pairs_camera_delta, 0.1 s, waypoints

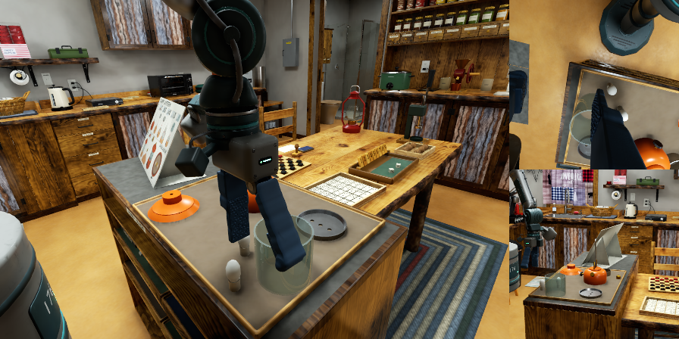R -19 90 375, 5 93 37, -61 -26 75, 90. Camera 388, -5 -93 -37

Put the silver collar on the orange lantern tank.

position x=-11 y=-13 z=+31 rotation rx=+0.5 ry=-0.1 rz=+0.0
